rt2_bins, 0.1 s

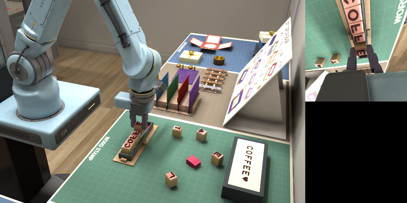R 482 -62 58, 0 0 -100, -100 0 0, 23. Camera 761 -715 563, -31 80 -52, 93 36 0

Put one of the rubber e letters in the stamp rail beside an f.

0 128 127 125 128 128 129 254
